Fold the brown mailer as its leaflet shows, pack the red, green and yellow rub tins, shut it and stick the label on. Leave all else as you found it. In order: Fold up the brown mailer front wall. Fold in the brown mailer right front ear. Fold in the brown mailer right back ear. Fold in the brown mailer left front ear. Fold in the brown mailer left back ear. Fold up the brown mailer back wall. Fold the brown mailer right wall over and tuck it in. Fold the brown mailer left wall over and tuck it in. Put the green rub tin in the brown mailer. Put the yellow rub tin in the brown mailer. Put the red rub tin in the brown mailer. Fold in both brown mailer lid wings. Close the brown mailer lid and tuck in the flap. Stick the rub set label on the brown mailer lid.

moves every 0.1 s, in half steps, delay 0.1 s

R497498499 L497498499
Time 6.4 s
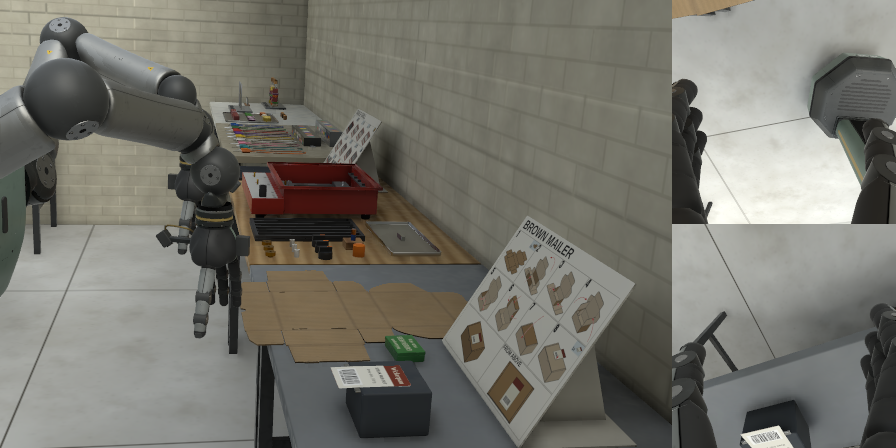C514 R454624566500600499512501599126t500425645i523574647m500574647r477574647e417533503 L431619664501600500488500401126t500576645i523426647m500426647r477426647e360523681

R497496499 L497496499
R497488499e501492502 L497488499e504490500
R497478497e501480502 L499476496e504478500
R499468496e501470502 L499468496e504470500
R499462496e501466504 L497462497e504464500
R497452499e500458504 L497452499e502458499
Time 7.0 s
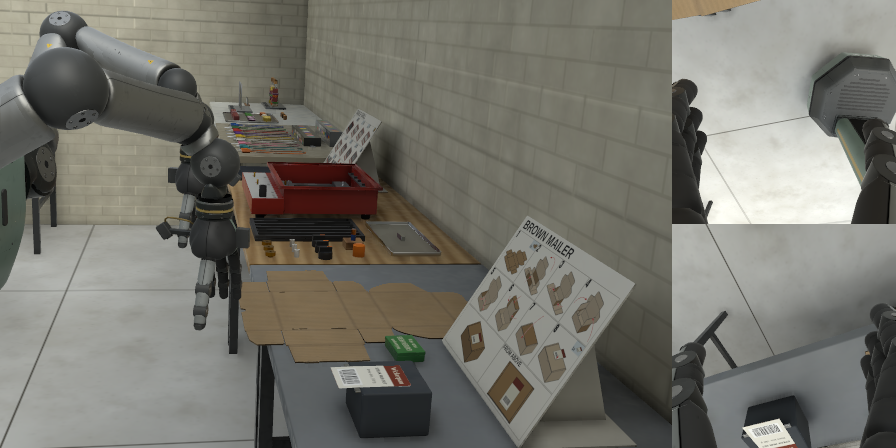C514 R454619566500600499512501599126t500425645i523574647m500574647r477574647e416529503 L431615664501600500488500401126t500576645i523426647m500426647r477426647e360519680

R497448499e498456505 L497448499e501456497
R497450499e498458505 L497450499e501456497
R497458499e501462504 L497456499e504460499
R497460499e501462504 L499458498e504460500
R497460499e501462504 L499460498e505462502
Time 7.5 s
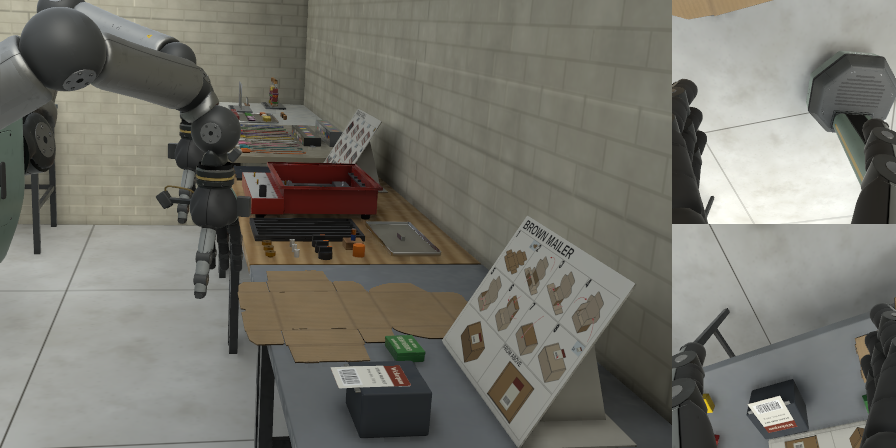C514 R454607566500600499512501599126t500425645i523574647m500574647r477574647e416517503 L431602664500600500488500401126t500576645i523426647m500426647r477426647e359507680

R497460497e501462504 L497458499e504462500
R497460497e501462502 L497460497e504462500
R497460497e501462504 L497460497e505462502
R499458498e501460504 L497458497e504460500
R499458498e501462504 L497456499e504458499
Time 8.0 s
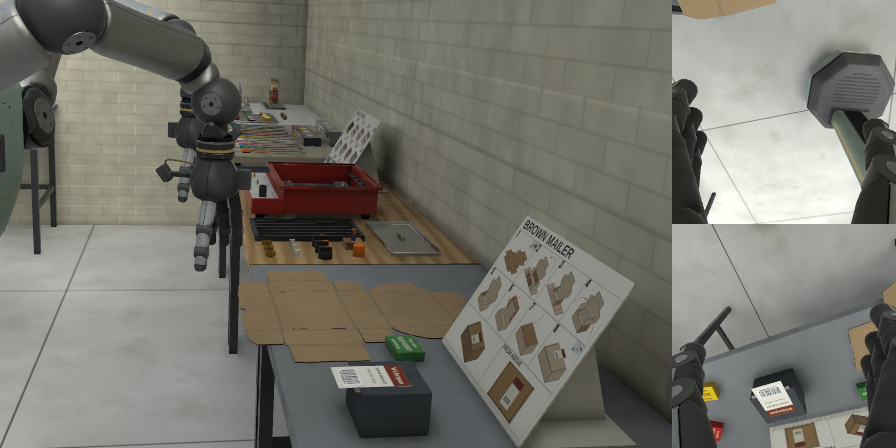C514 R454596566500600499512501599126t500425645i523574647m500574647r477574647e416506503 L431591664500600500488500401126t500576645i523426647m500426647r477426647e359496680

R497460499e501462504 L497458499e504460500
R497458499e501460504 L497458499e505460502
R497456497e501458504 L497456499e505458502
R497454497e501458502 L497454497e504456500
R497454497e499458503 L499452496e504456499
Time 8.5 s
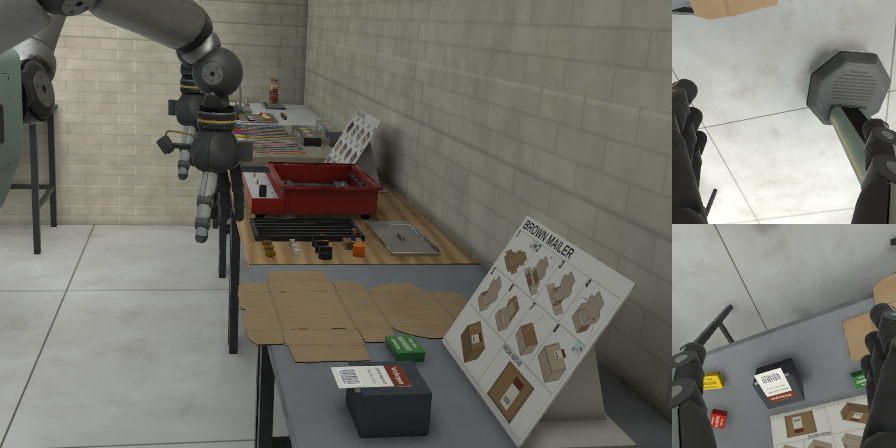C514 R455584566500600499512501599126t500425645i523574647m500574647r477574647e416495503 L431580664500600500488500401126t500576645i523426647m500426647r477426647e359485680

R497458499e500460504 L499456496e504460500
R497460499e501462504 L497460499e505462502
R497460499e501462504 L497460499e504460500
R497458499e501462504 L497460499e504460500
R497462497e501464504 L497462497e505462502
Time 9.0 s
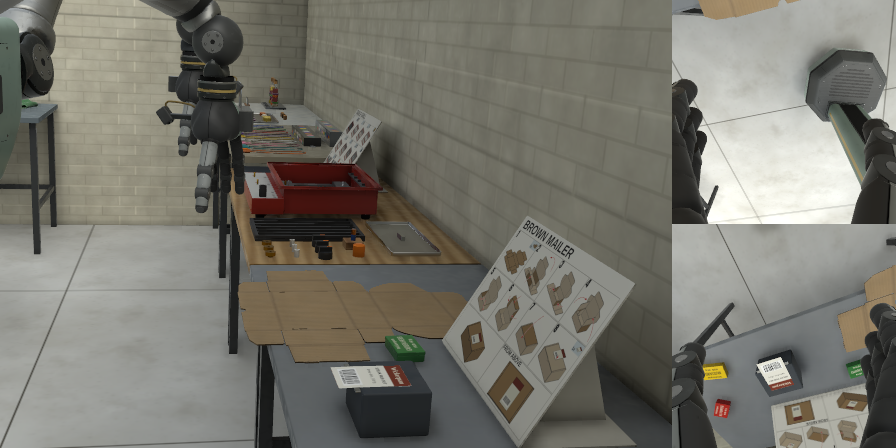C514 R455573566500600499512501599126t500425645i523574647m500574647r477574647e416483503 L431568664500600500488500401126t500576645i523426647m500426647r477426647e359473680

R497466497e503466503 L497466497e508464503
R497476497e505474502 L497474497e508470503
R497488497e503486503 L497486497e505484502
hold
R497496499
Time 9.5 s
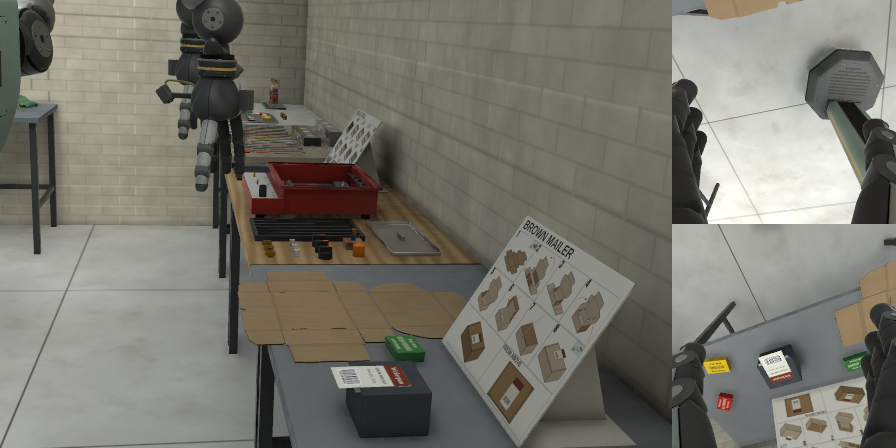C514 R454566566500600499512501599126t500425645i523574647m500574647r477574647e417475503 L431561664501600500488500401126t500576645i523426647m500426647r477426647e360465681

L497496499
hold
hold
B501502501
B503507503
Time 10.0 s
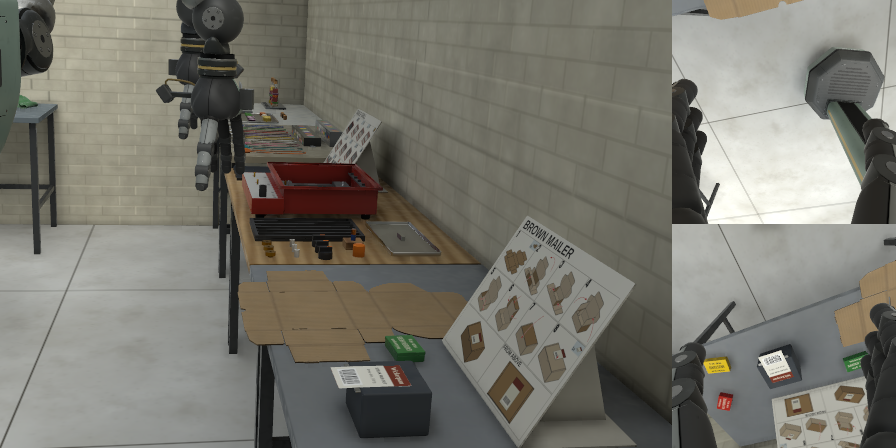C514 R454566566500600499512501599126t500425645i523574647m500574647r477574647e417475503 L431561664500600500488500401126t500576645i523426647m500426647r477426647e360465681

B505515507
B509523511
R500500506 B512531515
B514539518
B516545521
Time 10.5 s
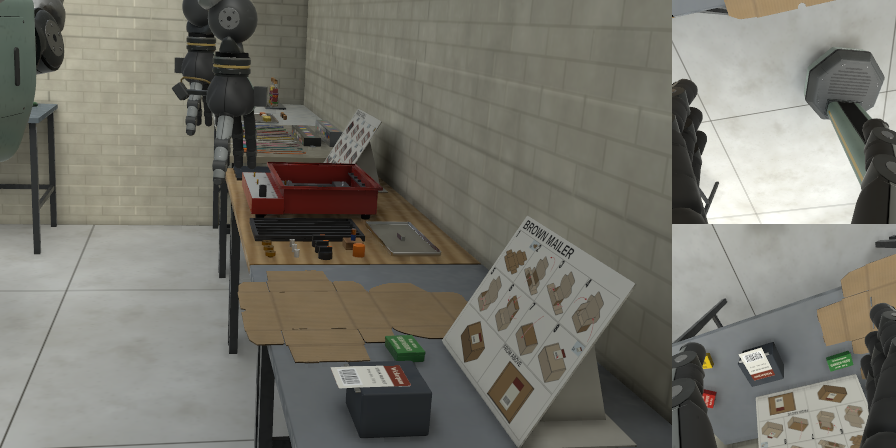C514 R460566581500600499508501600126t500425645i523574647m500574647r477574647e423475515 L432561678500600500492500400126t500576645i523426647m500426647r477426647e361465690

B518549524
B519553526
B520556526
B521558527
B521559528
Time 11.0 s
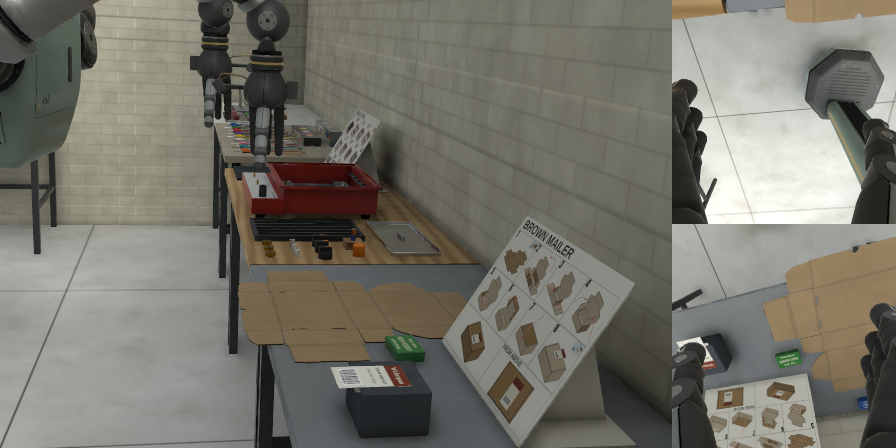C514 R471566626500600499498501600126t500425645i523574647m500574647r477574647e443475558 L434561719500600500503500400126t500576645i523426647m500426647r477426647e361465726

B520558528
B520556527
B519552525
B518548523
B515543520
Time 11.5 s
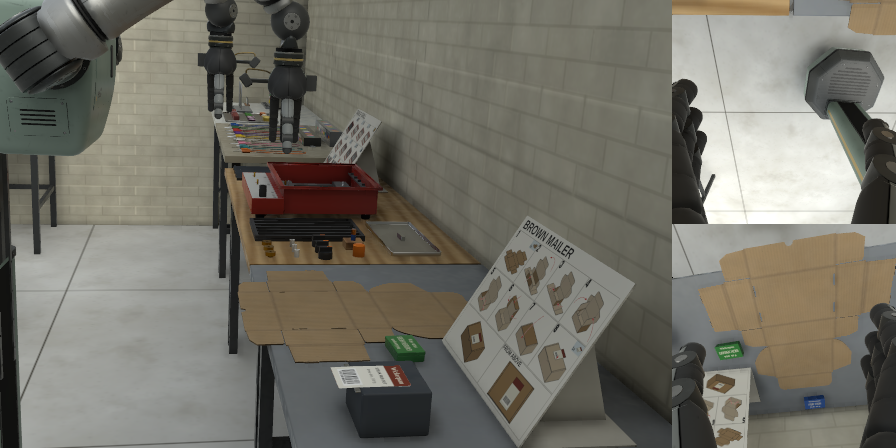C514 R477566665500600499489501599126t500425645i523574647m500574647r477574647e454475591 L431561755500600500512500401126t500576645i523426647m500426647r477426647e358465751

B513536517
B511529514
B508521511
B505513507
hold
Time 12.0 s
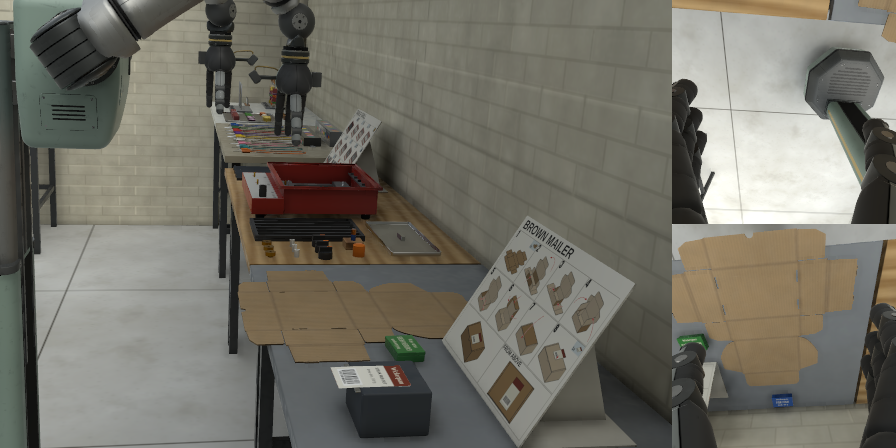C514 R479566688500600499483501599126t500425645i523574647m500574647r477574647e460475615 L428561776500600500517500402126t500576645i523426647m500426647r477426647e355465769

hold
hold
hold
hold
hold
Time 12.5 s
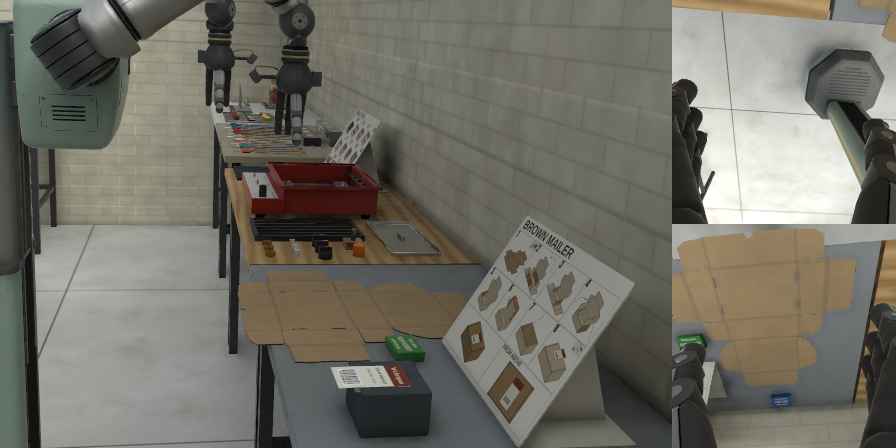C514 R479565688500600499483501599126t500425645i523574647m500574647r477574647e461475617 L428561775500600500517500402126t500576645i523426647m500426647r477426647e355465771

R494516490504510499500t500503500i500497500m500497500r500497500 Lt500496500i500504500m500504500r500504500
R488532475509518496500t500507500i500493500m500493500r500493500 Lt500493500i500507500m500507500r500507500
R484538470512520497500t500510500i500490500m500490500r500490500 Lt500490500i500510500m500510500r500510500
R484538470510522498500t500511500i500490500m500490500r500490500 Lt500490500i500510500m500510500r500510500
R483538474509522496500t500509499i500490499m500490499r500490499 Lt500491500i500510500m500510500r500510500
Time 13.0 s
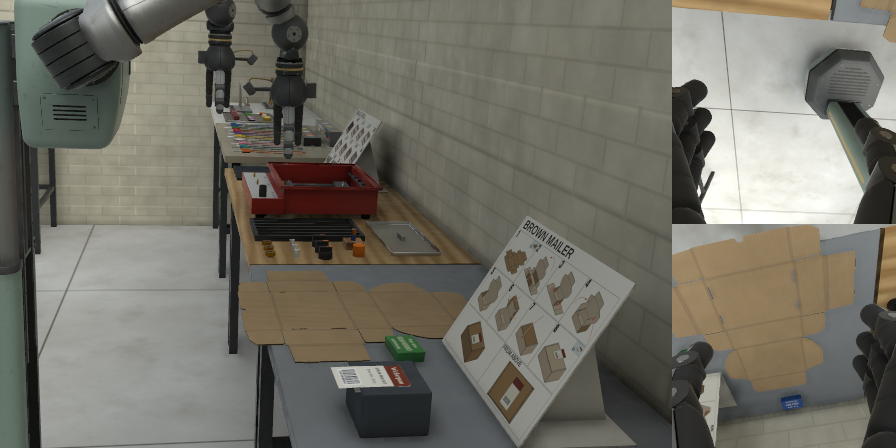C514 R476574684502600506498494600112t500434646i523563647m500563647r477563647e467480608 L428561775500600500518500402112t500566645i523437647m500437647r477437647e355465771

R484538481509520496500t500507500i500490500m500490500r500490500 Lt500492500i500510500m500510500r500510500
R484540481510520498500t500506500i500489500m500489500r500489500 Lt500494500i500511500m500511500r500511500
R487540477509520496500t500506500i500489500m500489500r500489500e516524474 Lt500494500i500511500m500511500r500511500
R486538476509518496500t500507500i500489500m500489500r500489500e513522478 Lt500493500i500511500m500511500r500511500
R486540476507518497500t500508499i500489500m500489500r500489500e514526481 L498496494t500492499i500511500m500511500r500511500
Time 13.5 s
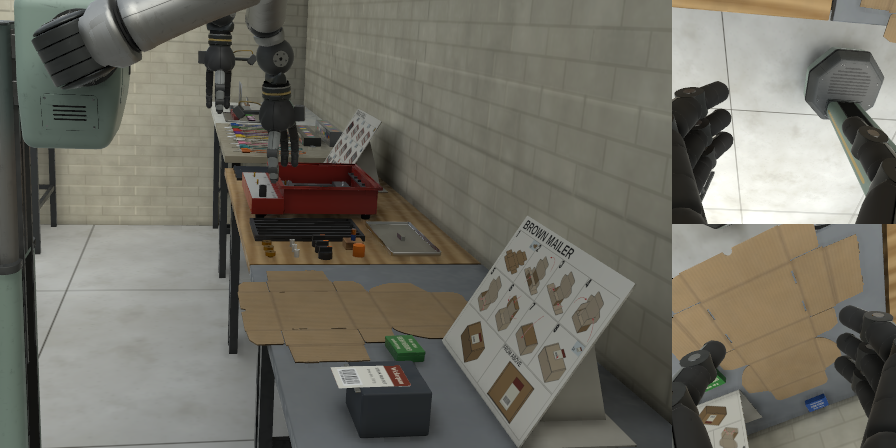C514 R473584680507599512514487598089t500443646i523549647m500549647r477549647e471486601 L428561776500600500518500402089t500557646i523451647m500451647r477451647e355465771

R487540477508518499500t500508499i500489500m500489500r500489500e514530481 Lt500492499i500511500m500511500r500511500
R487540479510518498500t500509500i500488500m500488500r500488500e512528482 Lt500491500i500512500m500512500r500512500
R485542478509520496500t500510500i500488500m500488500r500488500 Lt500491500i500512500m500512500r500512500
R485540478507518497500t500510500i500494500m500494500r500494500 Lt500490500i500506500m500506500r500506500
R485542480507516497500t500510500i500495500m500495500r500495500 Lt500490500i500505500m500505500r500505500
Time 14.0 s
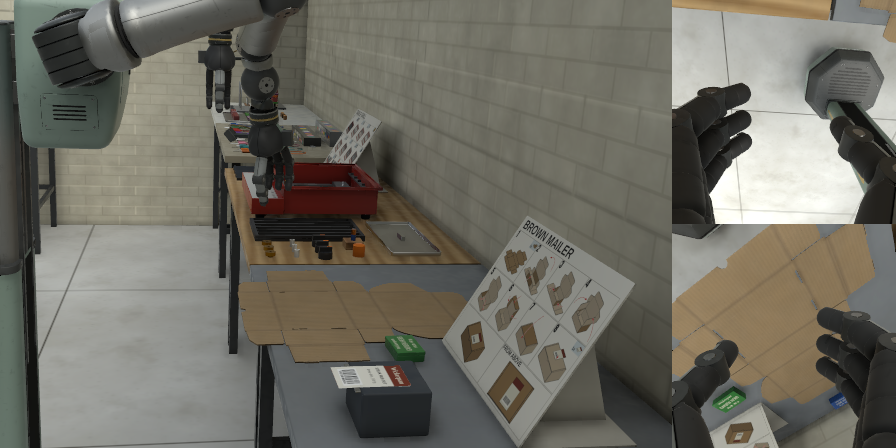C514 R469595674513597519531478593061t500454645i523533647m500533647r477533647e474493596 L428561776500600500518500402061t500546645i523467647m500467647r477467647e355465771

R488542481507516497500t500510500i500496500m500496500r500496500 Lt500490500i500504500m500504500r500504500
R487542479507516497500t500511500 Lt500489500
R487542479507518497500t500503499 Lt500497499
R488540481507518497500t500512497i500492498m500492498r500492498 Lt500488497i500507498m500507498r500507498
R488542481508516499500t500502500i500499500m500499500r500499500 Lt500498500i500501500m500501500r500501500
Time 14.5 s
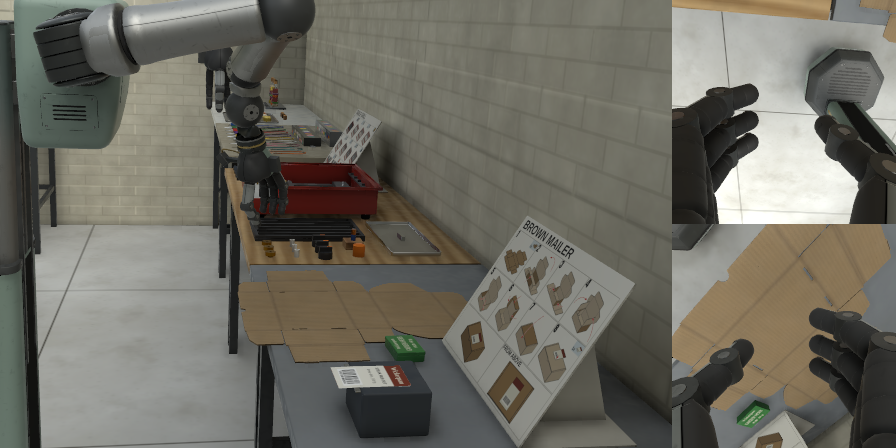C514 R466607669519596522545471585045t500466645i523528647m500528647r477528647e477502593 L428561776500600500518500402045t500535645i523472647m500472647r477472647e355465771

R488542481508516499500e506532498 Lt500498500
R488542481507516497500t500500501i500503501m500503501r500503501 Lt500499501
R487540484507514497500i500502500m500502500r500502500
R486544482507514497500 Li500499500m500499500r500499500
R488542481507516497500
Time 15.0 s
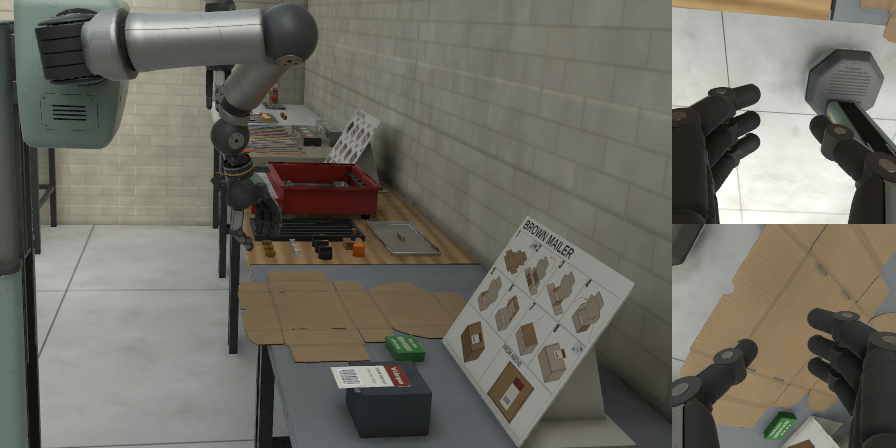C514 R464619665524593526556464575040t500469645i523527647m500527647r477527647e479512592 L428561776500600500518500402039t500530645i523473647m500473647r477473647e355465771

R488542481507516497500
R489542483507514497500e504554488
R489544483506514498500e498572479
R491542482506516498500e495578472
R491540482507514497500e491572467
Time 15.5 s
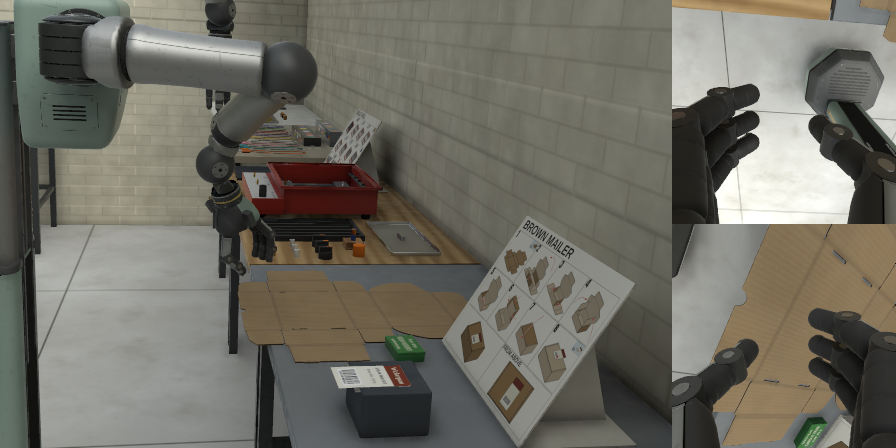C514 R461631661530591528565459564040t500470645i523528647m500528647r477528647e479527589 L428561776500600500518500402039t500529645i523472647m500472647r477472647e355465771

R493524488506508498500e491544478
Re497514493
hold
hold
R497498499
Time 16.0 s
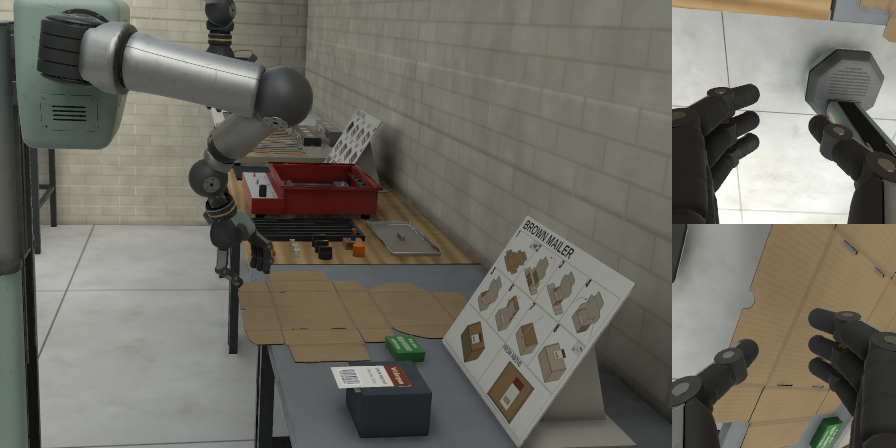C514 R460636660533590529568456559040t500470645i523528647m500528647r477528647e478537585 L428561776500600500518500402039t500529645i523472647m500472647r477472647e355465771

hold
L498496494
R496498495 L497496493
hold
hold
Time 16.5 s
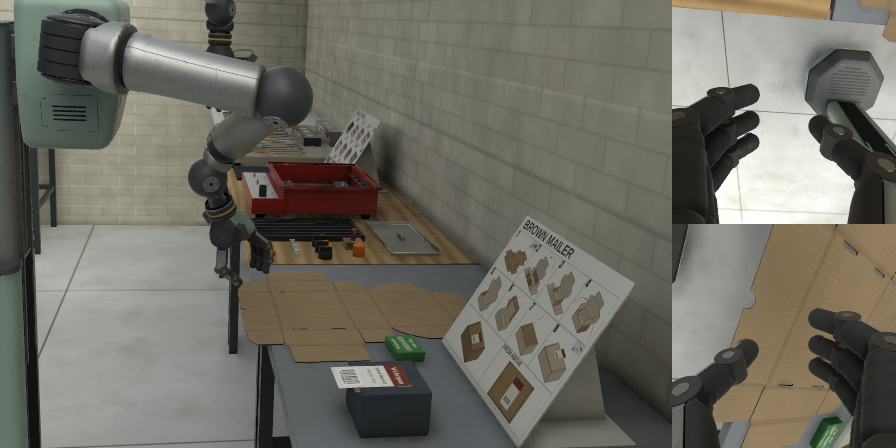C514 R460636659533590529568456559040t500470645i523528647m500528647r477528647e478537584 L428561775500600500518500402039t500529645i523472647m500472647r477472647e355465771

R499498498 L497498497
hold
L500500496499498498500
L503502492497498497500
L505506491493496499500
L509510490490494497500
L514516486487490494500
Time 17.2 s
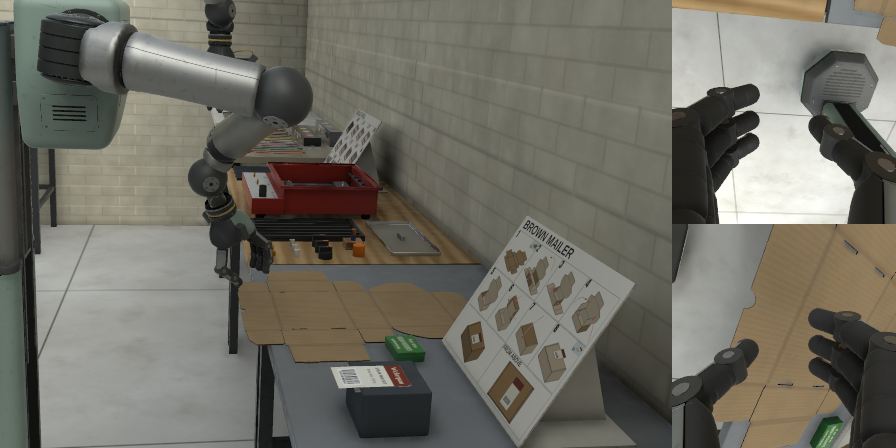C514 R460635659533590529568456559040t500470645i523528647m500528647r477528647e478537584 L429561774502600497519497402039t500529645i523472647m500472647r477472647e355466772

L517518483484488493500
L518520480483488494500
L521520477480486493500
L525524471477484492500
L530526467474484493500
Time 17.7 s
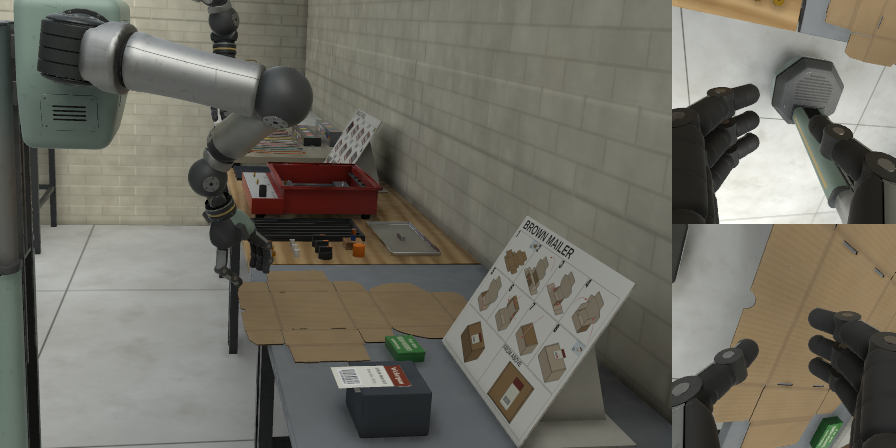C514 R460635659533590529568456559040t500470645i523528647m500528647r477528647e478537584 L434567769508598482529481406039t500529645i523472647m500472647r477472647e355475778

L533526465470482495500
L536528460468482496500
L539526456465482495500
L539526452464480497500e512582534
L541526447462480498500e515590531
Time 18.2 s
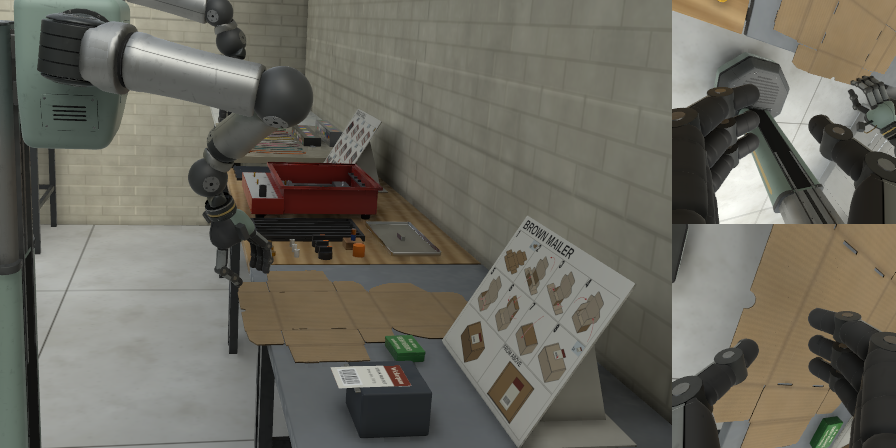C514 R460636659533590529568456559040t500470645i523528647m500528647r477528647e478537584 L444575759517588456543454422039t500529645i523472647m500472647r477472647e356491788

L545524441460480501500
L548522437458482504500
L548520433457482505500
L550524430454480510500
L549534439457472526500e541608505
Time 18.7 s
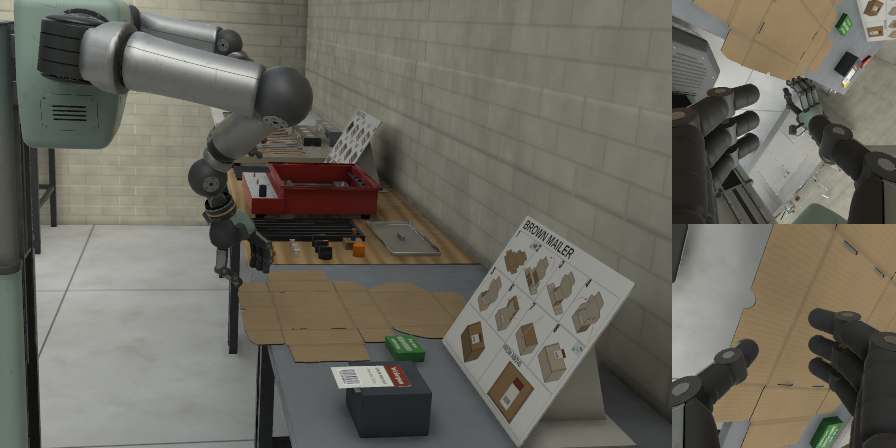C514 R460635659533590529568456559040t500470645i523528647m500528647r477528647e478537584 L457581742525567430556431454039t500529645i523472647m500472647r477472647e362515794

L545552452462462545500e544598497
L544562454469458558500e553586494
L539568448474460564500e558578488
L540568439477464565500e569570483
L538568429480468568500e577564478
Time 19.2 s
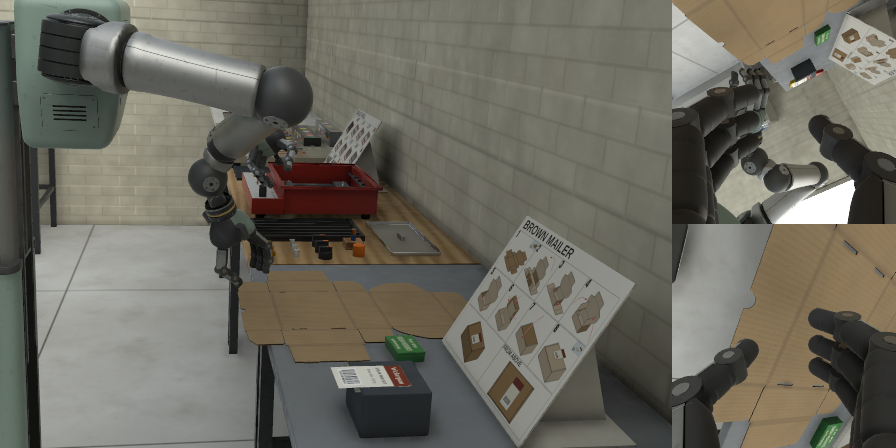C514 R460635659533590529568456559040t500470645i523528647m500528647r477528647e478537584 L470596728526552419590456501039t500529645i523472647m500472647r477472647e375541793

L535564421485470569500e584556473
L532560414489472569500e588546467
L528556413495474567500e591536463
L522556411501476566500e595530457
L520550416508478563500e594514456
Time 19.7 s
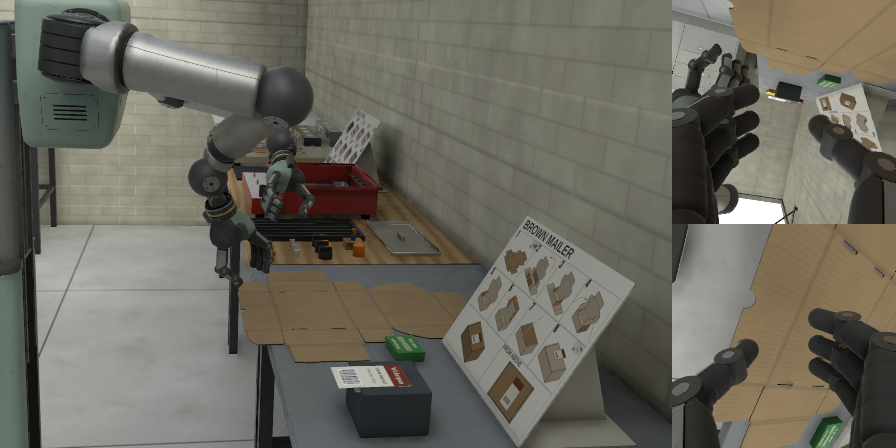C514 R460635659533590529568456559040t500470645i523528647m500528647r477528647e478537584 L479614706514555417593521530039t500529645i523472647m500472647r477472647e398555785

L517546420513478559500e595506451
L516544427521478556500e592500446
L512540435525476552500e590490444
L512536445529476544500e585484442
L513532456531474539500e578476443
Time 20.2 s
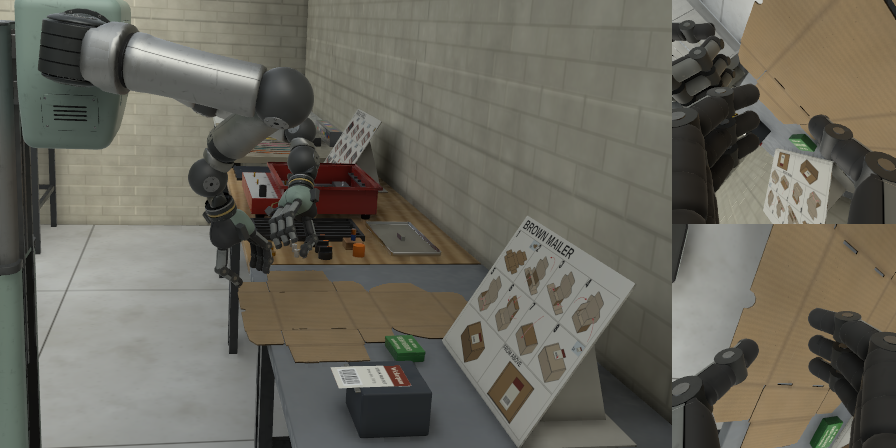C514 R460636659533590529568456559040t500470645i523528647m500528647r477528647e478537585 L484629684495571430557560556039t500529645i523472647m500472647r477472647e427556768

L514528464533474534500e573474440
L516524474535474529500e568470438
L518520486537472522500e560466441
L523514493536472516500e551462445
L523510499535472512500e549466444
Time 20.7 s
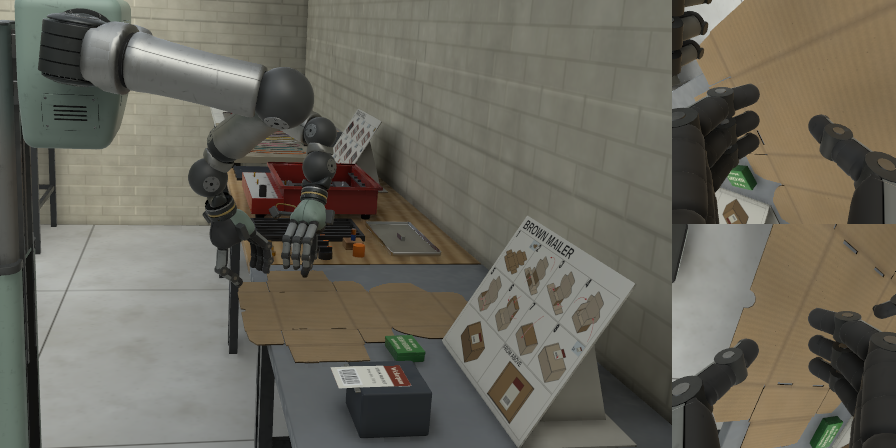C514 R460635659533590529568456559040t500470645i523528647m500528647r477528647e478537585 L489637677489587451526550583039t500529645i523472647m500472647r477472647e441549755

L526504505533474508500e542466444
L527500508531474503500e536466449
L526498511530476499500e529468454
L525496514527478498500e527470455
L525492514523480497500e522474459
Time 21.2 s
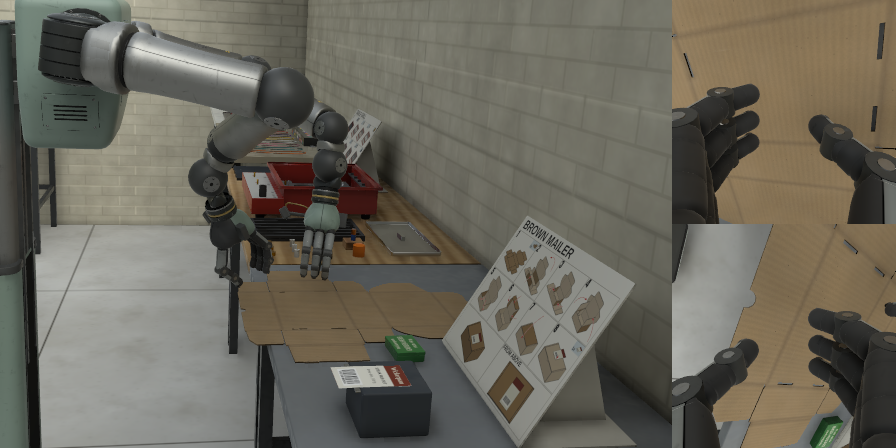C514 R460636659533590529568456559040t500470645i523528647m500528647r477528647e478537585 L496638679493597477501523597039t500529645i523472647m500472647r477472647e451539742

L525490514520482496500e516478464
L520490513517484495500e513480469
L515490509513488495500e510484477
L512492508509492496500e509490479
L509494505507494497500e506496483
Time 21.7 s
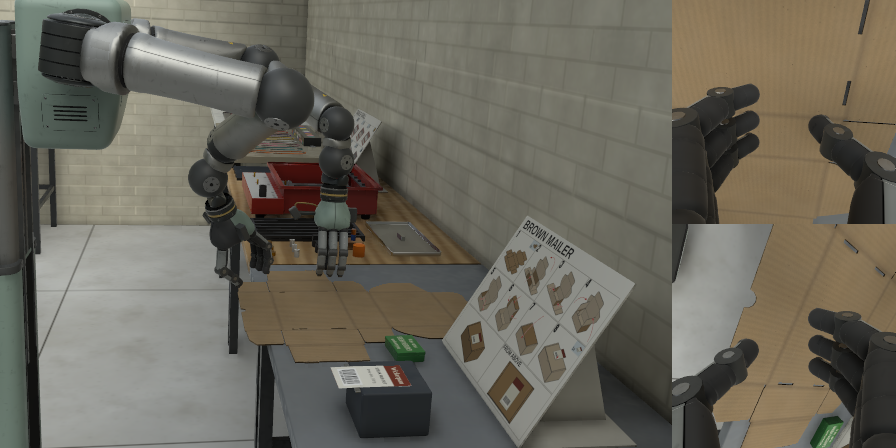C514 R460636659533590529568456559040t500470645i523528647m500528647r477528647e478537585 L503636683499600493485506599039t500529645i523472647m500472647r477472647e455533734

Le503500490
hold
hold
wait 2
L496498501
L497498503
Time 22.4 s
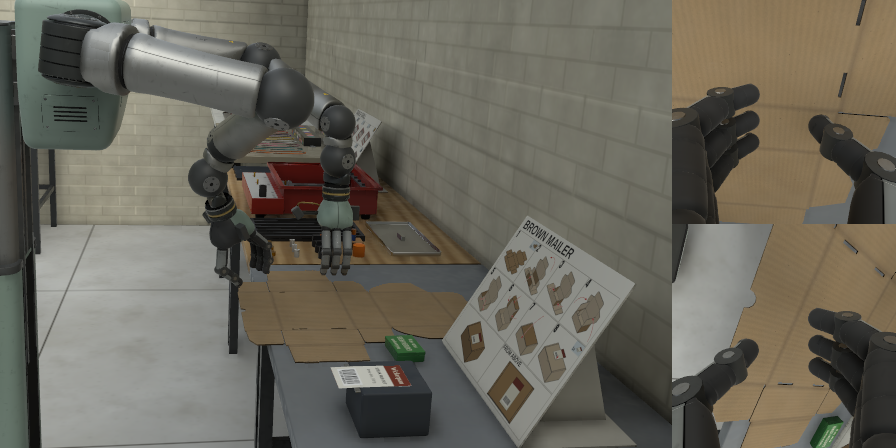C514 R460635659533590529568456559040t500470645i523528647m500528647r477528647e478537585 L505636684500600497483503598039t500529645i523472647m500472647r477472647e456532732

hold
hold
R490516491504504494500e491536478 L497528493
R484536481509508490500e478566455 L494558485499498498500
R482544477510508487500e473572444 L493570481
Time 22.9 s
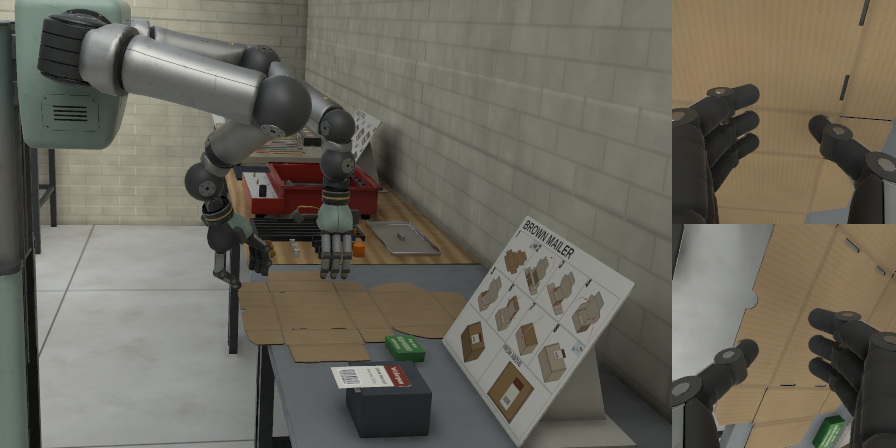C514 R458640658537588531568452556040t500470645i523528647m500528647r477528647e476544580 L504642683500600496482504598039t500529645i523472647m500472647r477472647e456536730

R486542482510508487500e476552451 L496564484
R489542489510506487500 L496548489
R493540494510504487500 L497528497
R498532501509502490500e515478552 L497514503
R501524502507502491500e503502529 L498508505
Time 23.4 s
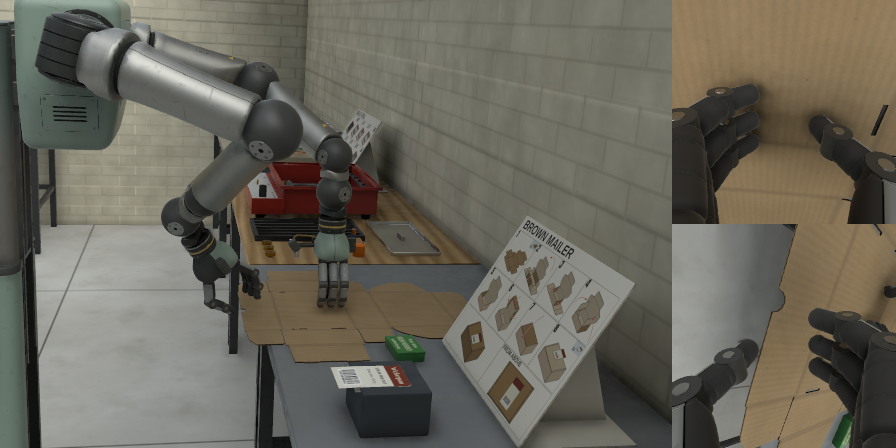C514 R456650654547581535565441549040t500470645i523528647m500528647r477528647e475549579 L504653680501600496482504598039t500529645i523472647m500472647r477472647e455543725

R496522506509500494500e485538491 L499508503
R495522504509500494500e462578448 L500510500t500503501
R506516493505500491500e456578440 L500512500500500500500
R509506490e474540467
Lt500504502
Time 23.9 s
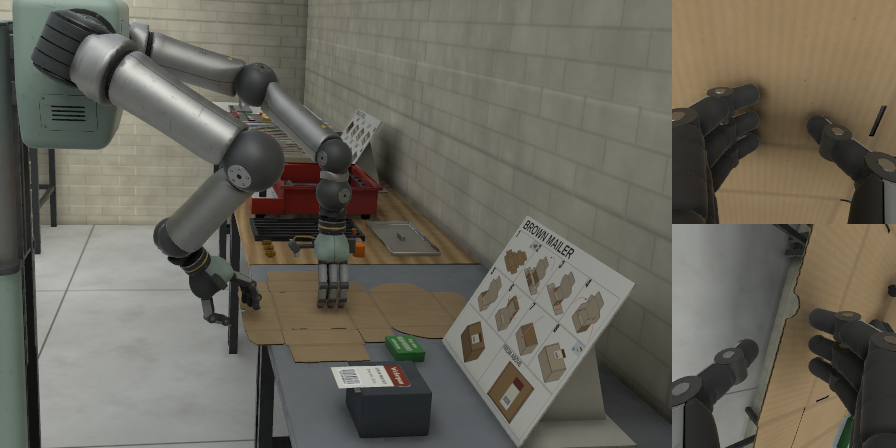C514 R456656654552576538561435546040t500470645i523528647m500528647r477528647e469562574 L504654680501600498481502598038t500528644i523472647m500472647r477472647e455544724

hold
hold
Lt500504502
Lt500505502
R501500502
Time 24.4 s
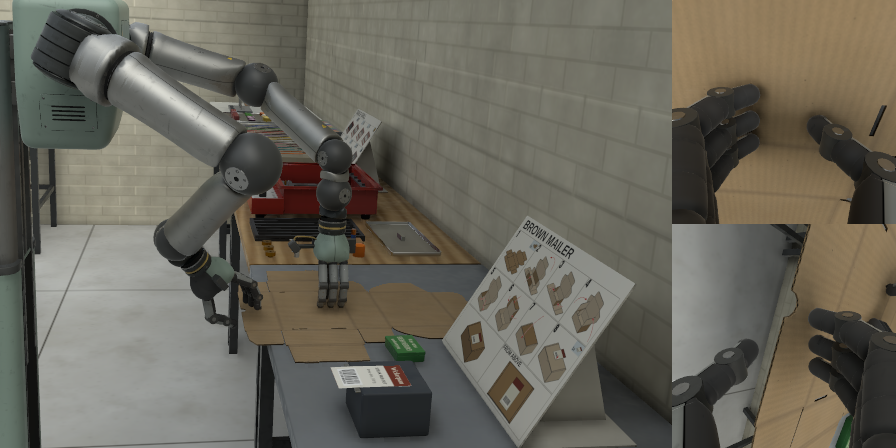C514 R457655654553576539561435545040t500470645i523528647m500528647r477528647e468563573 L504654680501600498481502598038t500528644i523472647m500472647r477472647e455544723

Lt500505502
Lt500505502
hold
Lt500506503
R501498502 L499512503
R517500506e488508475 L494522502502500499500
R533502508e478514451 L490532502507500501500t500506502
R531492503497500503500e475510439 L489534500
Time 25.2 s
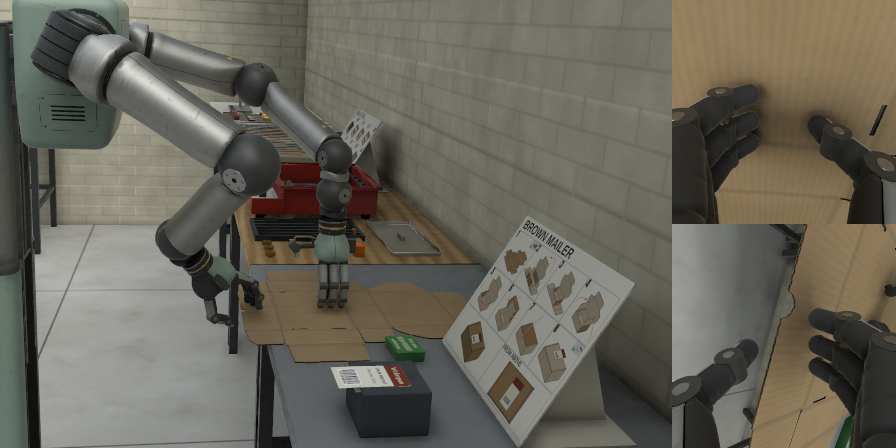C514 R459656655553576539561435545040t500470645i523528647m500528647r477528647e465564568 L504654680501600501481500598038t500529645i523473646m500473646r477473647e456544720

R519478499493500509500e475504437 L489532504501502502500
R514472503493500514500e467512440 Li500497501m500497501r500498501
R519470503490500513500t500502500e458528448 L488532507r500497501
R522470500490500513500e455538464 Lm500496501
R530468494490498513500t500505499e467534487 Li500496501r500496501
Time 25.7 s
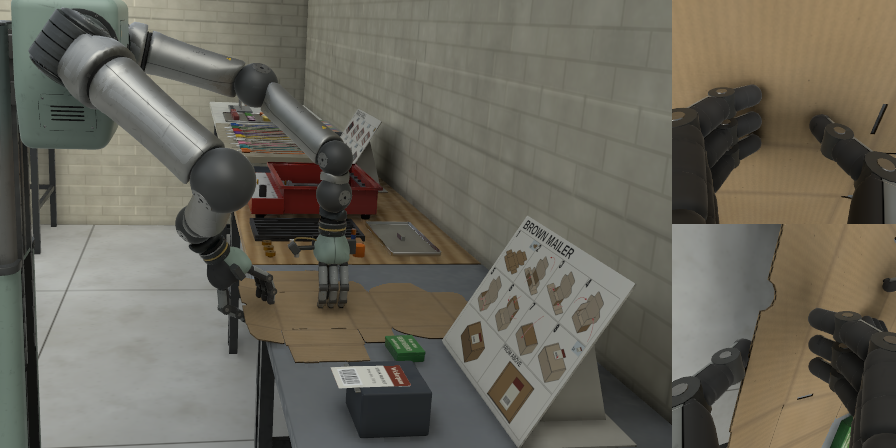C514 R464650655545583534566444549044t500466645i523528647m500528647r477528647e455570554 L504654680501600502481498598038t500530645i523474646m500474646r477474646e456544720

R536468494488496513500t500506499 Li500496502m500496502
R542466496487494512500t500507499 L487532505t500505501
R545466499492494507500t500508499 L485532506i500496502m500495502r500496502
R549466500497492503500 L484532504i500495502
R554470500t500507499 Lr500495502
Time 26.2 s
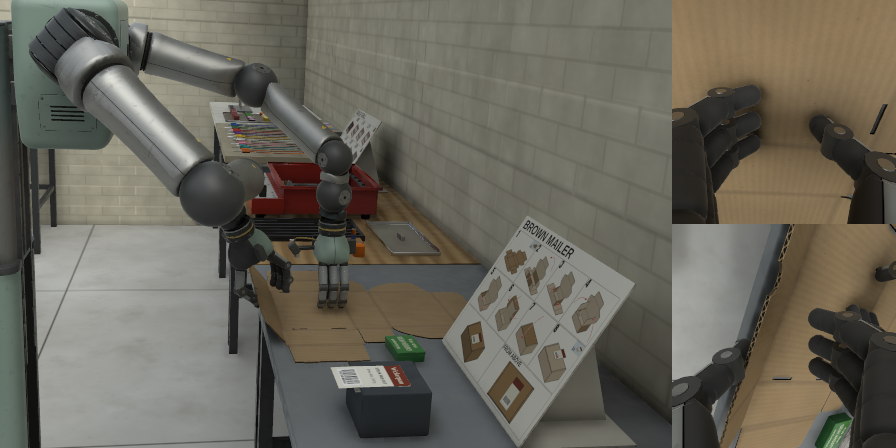C514 R472643654536589529569454556042t500468645i523528647m500528647r477528647e456572557 L504654680501600502481499598038t500530645i523473646m500473646r477473646e456544720

R556478499501496497500t500507499 L484532502t500505501i500495503
R555490502504492494500 Lm500494502
R555502502505486491500t500507498 Li500494503
R546508503509482490500 Lr500494502
R536512503513482488500 Lm500493502
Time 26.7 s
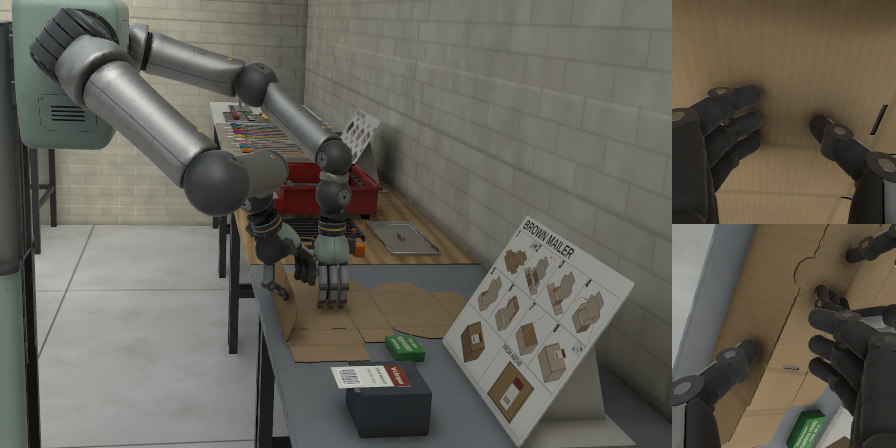C514 R485639653535587533564451560039t500471645i523528647m500528647r477528647e457567553 L504654680501600501481499598038t500530645i523473646m500473646r477473646e456544721

R525514503513484488500t500504499 Li500493503
R519512503509488490500 Lr500493502
R514506503506494493500t500501500
Li500492503m500492503
Rt500500501
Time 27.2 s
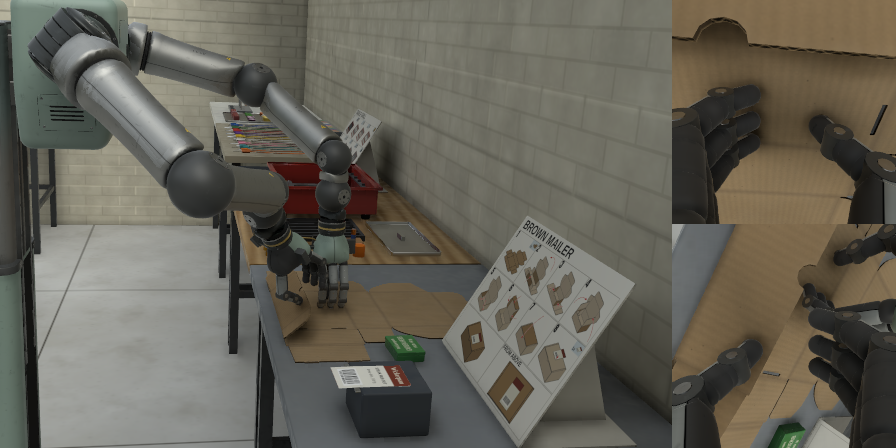C514 R490641653536582545553443563037t500473644i523528647m500528647r477528647e452567546 L504654680501600501481500598039t500530645i523473646m500473646r477473646e456544721

Lr500493502
R512504504t500499501 L484534502i500492503
R501496502497506499500t500499501 L484536502m500492502
R487488499493512503500t500499501 L486538502i500492503r500493501
R470486490489516509500t500498501e519492520 L487540501i500491503
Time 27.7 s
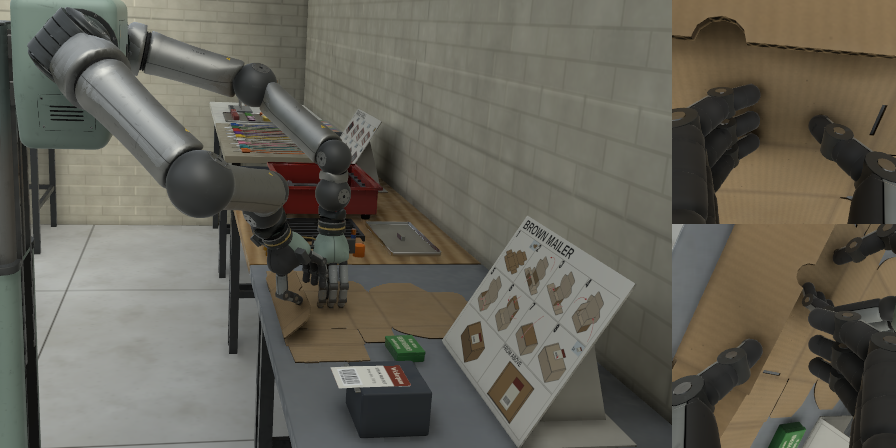C514 R490641653537582543554443562037t500473644i523528647m500528647r477528647e453567546 L504654680501600500481500598039t500530645i523473646m500473647r477473647e456544722

R458488476486520512500t500497501 L488540503
R461498457487524512500t500497501 Lt500504501m500491502r500492502
R468512442491526510500
R480530424494524507500
R493540414495518504500 Li500490502m500491502
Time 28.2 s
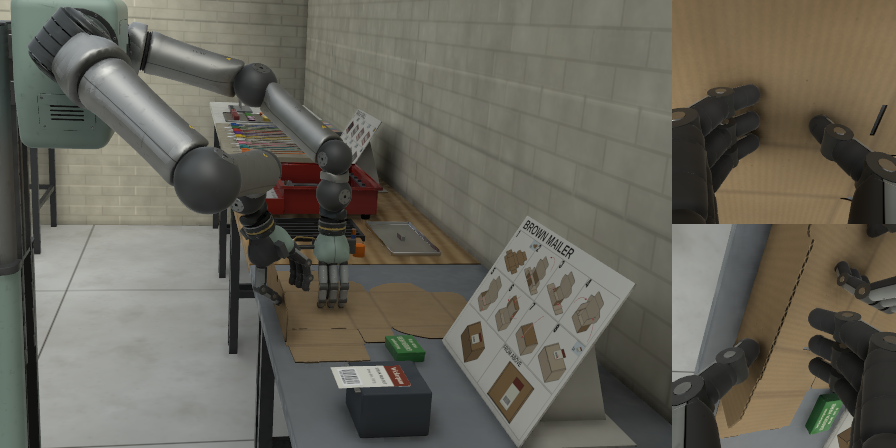C514 R480640641535590526572456553040t500470645i523528647m500528647r477528647e452566545 L504654680501600500481500598039t500530645i523473646m500473646r477472646e456544721

R499544416497510503500 Li500490503
R502542430500502500500
R528516463500480500500t500500499e483472464
R557482503500456500500e519464493 Lm500490503
R567472531500444500500 Li500489503
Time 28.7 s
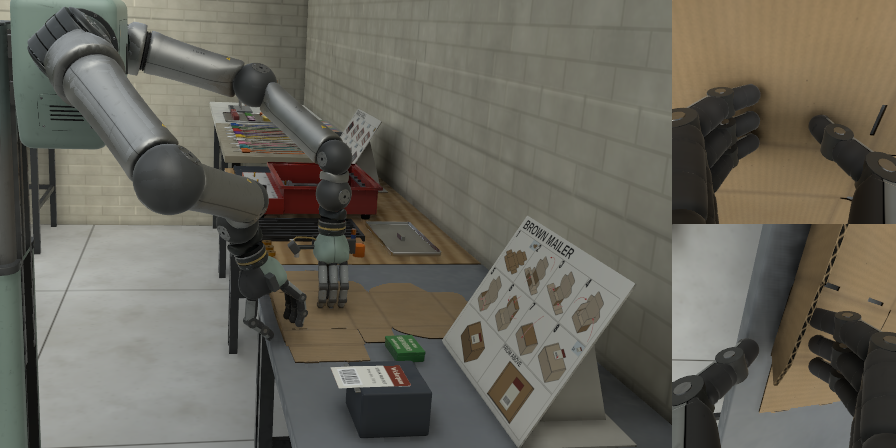C514 R481649624534591525573458554040t500470645i523528647m500528647r477528647e444562533 L504654680501600500481500598039t500530645i523473646m500473646r477472646e456544721

R559480545501438502500
R547484557500436504500t500501500 Lr500492502
R531488565499438507500 Lt500504502
R511488569501438508500t500502500
R492488572502440510500
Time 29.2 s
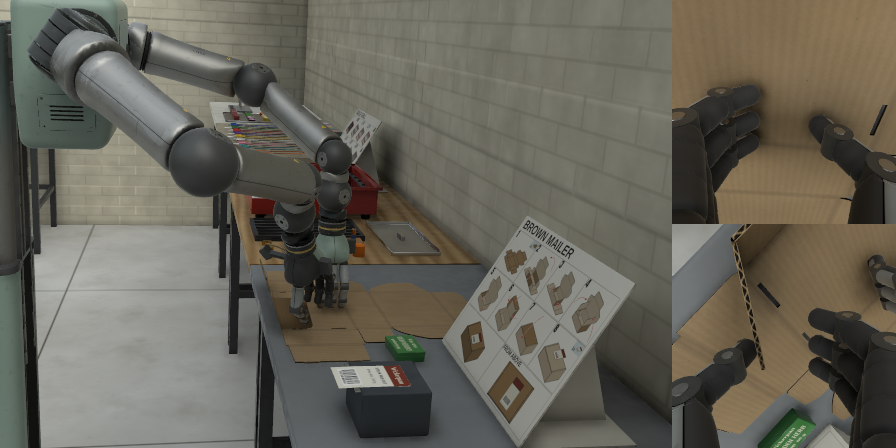C514 R494644636513591539534459585041t500469645i523528647m500528647r477528647e456557543 L504654680501600500481500598039t500530645i523473646m500473646r477472646e456544722

R479490565500460511500e543492569 Li500489503
R470494559499478513500t500502500 Lt500504501m500489502
R464502549497496514500 Li500488503
R458506541496508512500t500502500
R456510529497514508500
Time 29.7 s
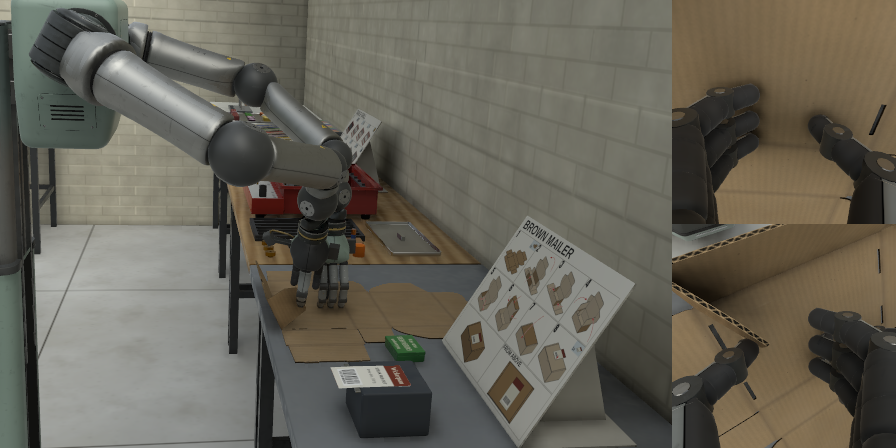C514 R488642653490591540509461592040t500470645i523528647m500528647r477528647e466557560 L504654680501600500481500598039t500529645i523472647m500472647r477472647e456544721

R457512517497514503500 L489540500
R465512510498508501500
R474510504 Lm500490502
R486506502
hold
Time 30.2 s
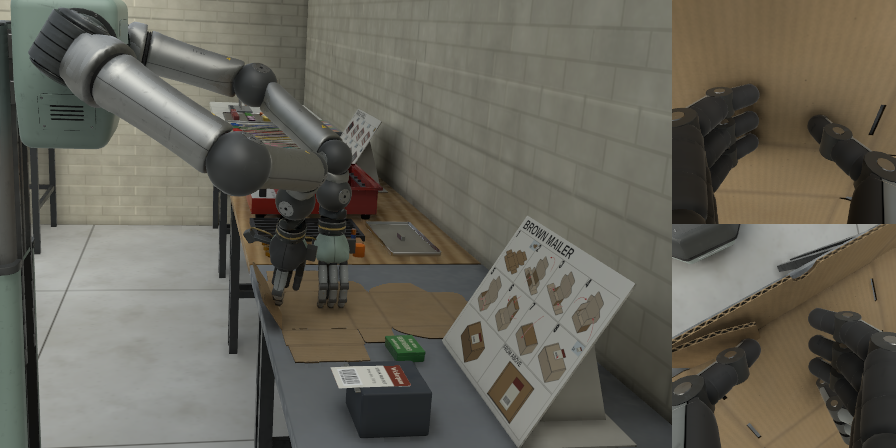C514 R477644657490592539518463591039t500472645i523528647m500528647r477528647e464561561 L504654680501600500481500598039t500529645i523472647m500472647r477471647e456544722

R500502500t500499500 Lt500505501
hold
hold
R522488495501494497500 Lr500494501
R544474487503490492500t500498500
